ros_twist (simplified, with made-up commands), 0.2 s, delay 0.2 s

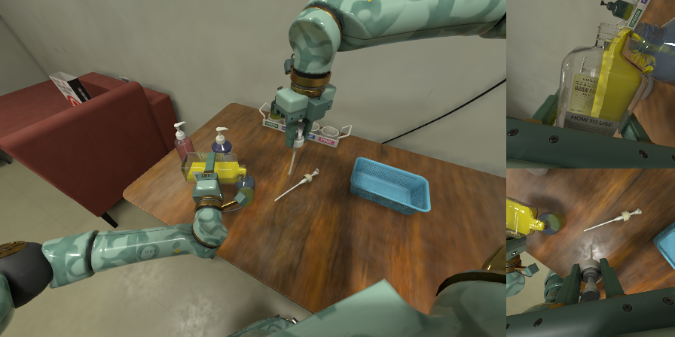R 453 -240 280, -1 0 -100, 15 -99 0, 29. L 554 -47 156, 96 -29 1, 0 -4 -100, 72. Base. Head -20 48. Camera 167 -27 556, 63 -23 -74, -34 -94 0

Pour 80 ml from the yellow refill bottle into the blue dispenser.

right_twist: {linear: {x: 0.000, y: 0.000, z: 0.000}, angular: {x: 0.00, y: 0.00, z: 0.00}}
right_gripper: {position: 0.023}
left_twist: {linear: {x: 0.001, y: 0.000, z: -0.001}, angular: {x: -0.02, y: 0.02, z: 0.00}}
left_gripper: {position: 0.066}
cmd_vel: {linear: {x: 0.000, y: 0.000}, angular: {z: 0.00}}
head: {pan: 0.00, tilt: 0.00}
